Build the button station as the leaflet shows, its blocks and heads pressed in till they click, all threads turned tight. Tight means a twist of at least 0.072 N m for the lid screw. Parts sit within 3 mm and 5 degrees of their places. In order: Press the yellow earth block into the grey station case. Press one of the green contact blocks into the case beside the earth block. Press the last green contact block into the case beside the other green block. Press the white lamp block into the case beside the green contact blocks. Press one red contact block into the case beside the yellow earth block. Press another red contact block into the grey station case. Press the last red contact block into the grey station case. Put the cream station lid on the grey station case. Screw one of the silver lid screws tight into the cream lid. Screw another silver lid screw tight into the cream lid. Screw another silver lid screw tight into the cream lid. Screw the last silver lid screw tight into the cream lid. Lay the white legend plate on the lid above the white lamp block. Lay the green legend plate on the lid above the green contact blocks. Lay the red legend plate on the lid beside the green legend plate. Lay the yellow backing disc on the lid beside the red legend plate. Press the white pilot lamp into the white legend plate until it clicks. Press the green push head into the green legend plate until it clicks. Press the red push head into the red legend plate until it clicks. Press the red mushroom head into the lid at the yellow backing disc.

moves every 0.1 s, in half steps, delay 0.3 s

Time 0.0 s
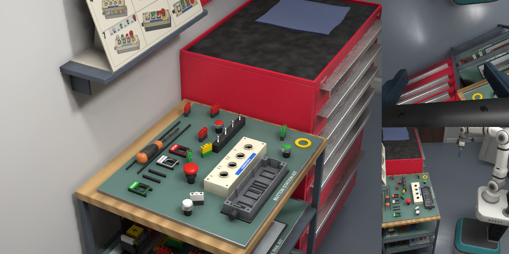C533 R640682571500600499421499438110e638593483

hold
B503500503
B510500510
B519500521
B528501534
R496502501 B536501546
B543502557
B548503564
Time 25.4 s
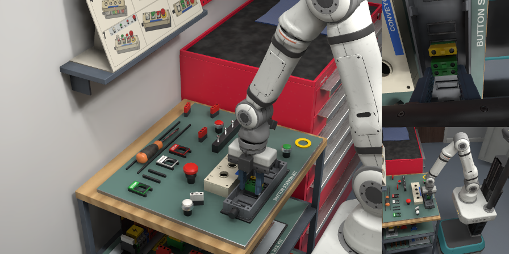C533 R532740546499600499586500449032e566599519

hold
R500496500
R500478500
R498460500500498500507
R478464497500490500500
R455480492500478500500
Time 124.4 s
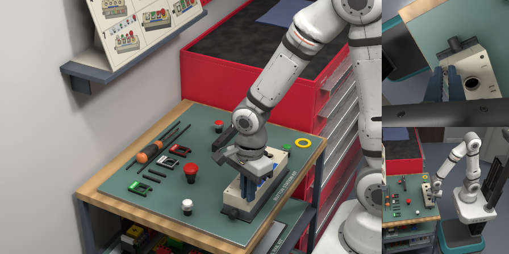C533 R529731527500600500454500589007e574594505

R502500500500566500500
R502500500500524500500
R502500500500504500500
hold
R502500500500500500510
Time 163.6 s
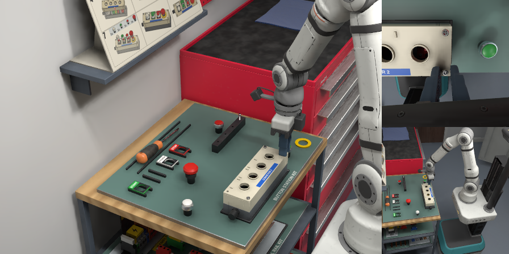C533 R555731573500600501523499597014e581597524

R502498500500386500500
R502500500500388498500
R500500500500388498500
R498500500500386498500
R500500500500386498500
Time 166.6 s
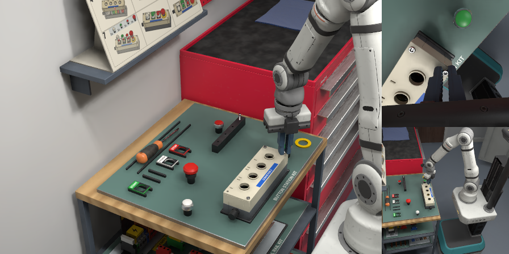C533 R555731573500600501600500503007e581597524

R500500500500614502500
R500500500500614502500
R500498500500614502500
R500498500500612502500
R500500500500612502500
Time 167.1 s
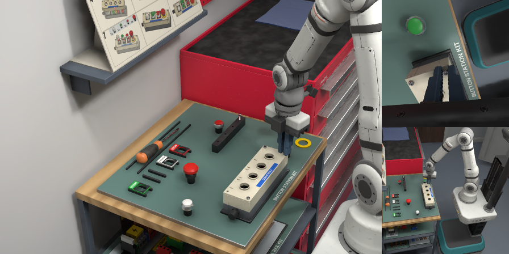C533 R555731573500600501553501416007e581597524

R500500500500614502500
R500498500500614502500
R500498500500612502500
R500500500500612502500
R500498500500614502500
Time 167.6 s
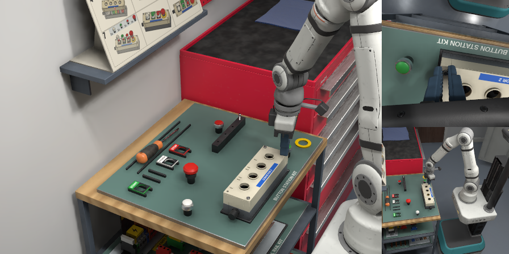C533 R555731573500600501454501411007e581597524

R500498500500614502500
R500500500500614502500
R500500500500614502500
R500498500500612504500
R500498500500612504500
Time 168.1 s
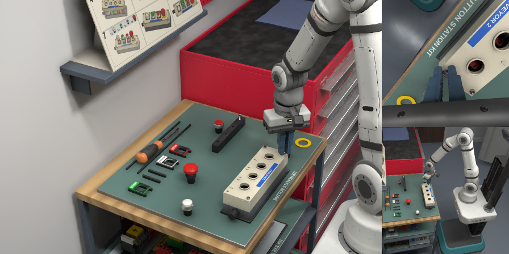C533 R555731573501600501400501495007e580597524

R500500500500614502500
R500500500500614500500
R500500500500612502500
R500498500500612502500
R500500500500614502500
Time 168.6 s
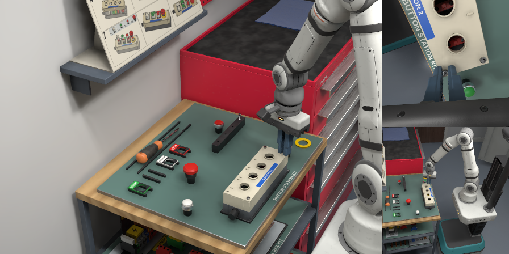C533 R555731573500600500446500584007e580597524

R500500500500614500500
R500500500500614502500
R500498500500606502500
R500498500500566500500
R500498500500524500500
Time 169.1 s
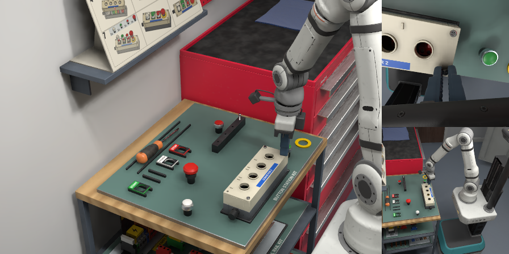C533 R555731573500600500545500589007e581597524

hold
hold
hold
hold
hold
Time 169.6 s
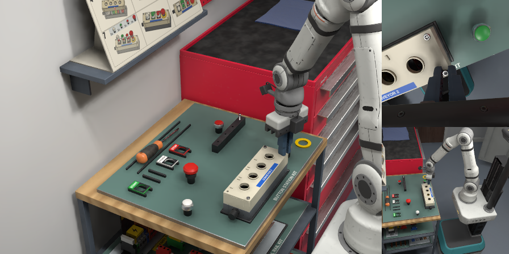C533 R555731573500600500577500564007e581597524

hold
R500498500500500500510
R500498500500500500506
hold
R500498500
R500500500500476500500
R500500500500432498500
R500500500500398498500
R500500500500388498500
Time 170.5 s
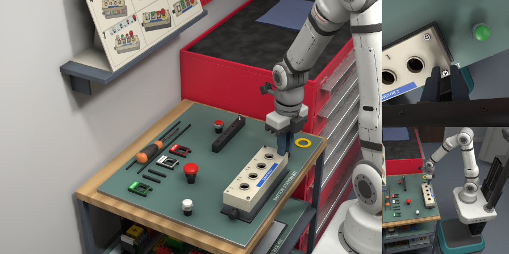C533 R555731573500600500575500566013e581597524

R500500500500388500500
R500500500500386500500
R500498500500386498500
R500498500500386498500
R500500500500388498500
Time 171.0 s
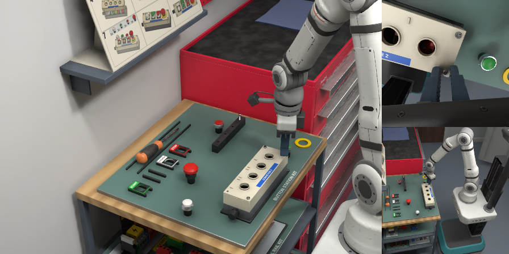C533 R555731573500600500492500600013e581597524

R502500500500388498500
R500500500500386498500
R500500500500386498500
R500500500500386498500
R500500500500388498500
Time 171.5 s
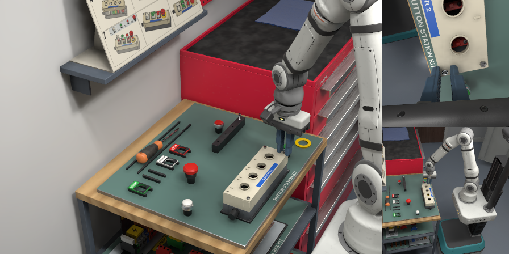C533 R555731573500600501410500543013e581597524

R500498500500388500500
R500500500500386498500
R500500500500386498500
R500500498500388498500
R500500500500388498500
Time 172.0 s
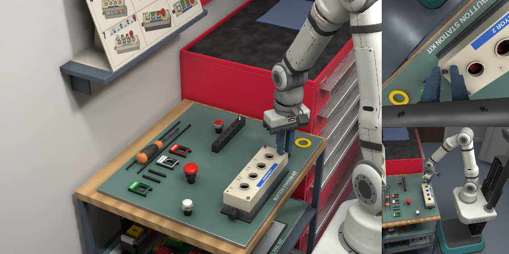C533 R555731573500600501417500444013e581597524

R500500500500386498500
R500500500500386498500
R500498500500388498500
R500498500500388498500
R500500500500386500500
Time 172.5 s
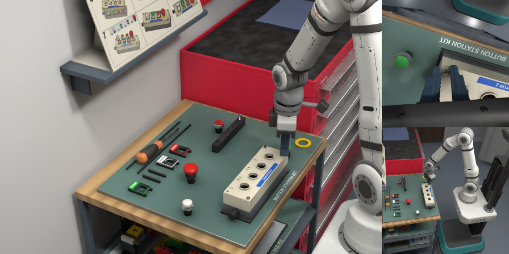C533 R555731573500600501507501400013e581597524

R500500500500386500500
R502500500500386498500
R500500500500386498500
R500500500500388498500
R500500500500412500486
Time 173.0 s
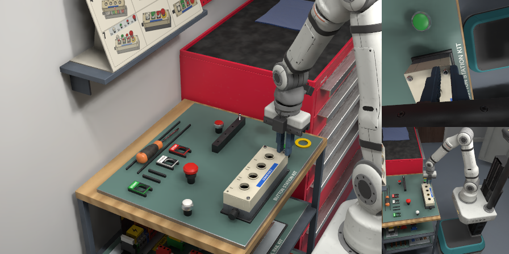C533 R555731573500600500590501456013e581597524

R500498500500456500500
hold
hold
R500500500500526500500
R500500500500570502500
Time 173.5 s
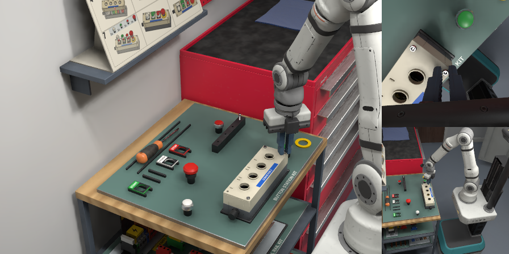C533 R555731573500600500597500526007e581597524

R500500500500602502500
R500500500500612502500
R500500500500612502500
R500500500500612502500
R500500500500614502500
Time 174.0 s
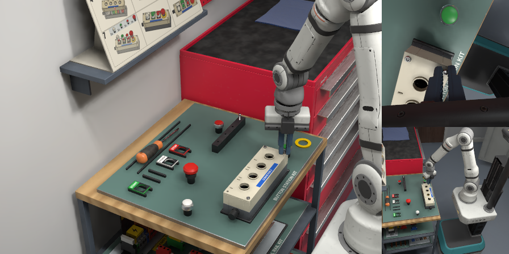C533 R555731573500600500596500472007e581597524

R500500500500614502500
R500500500500612502500
R500500500500612502500
R500500500500614502500
R500500500500614502500
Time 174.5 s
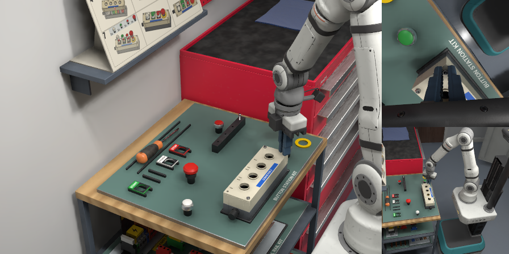C533 R555731573500600500525500403007e581597524

R500500500500614502500
R500500500500612502500
R500500502500612502500
R500500502500614502500
R500500502500614502500
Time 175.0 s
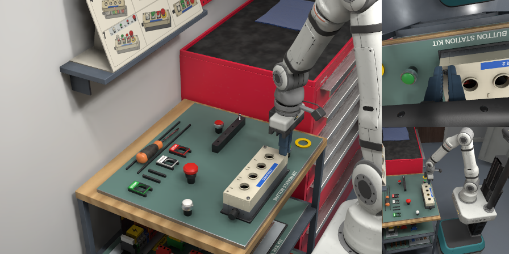C533 R555731573500600501429500430007e581597524

R500500502500612502500
R500500502500612502500
R500500502500614502500
R500500500500614502500
R500500500500614502500
